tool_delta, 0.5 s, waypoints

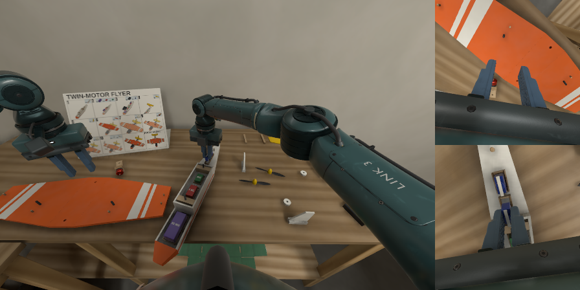R -41 402 449, 1 100 -1, 95 -1 -31, 11. L -367 298 276, 0 100 1, -92 1 -40, 34. Base. Head 0 38. Camera 495, 0 62 79, 100 0 0

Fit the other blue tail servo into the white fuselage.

R502498514499501501497 L500500500 B500500500 E499499
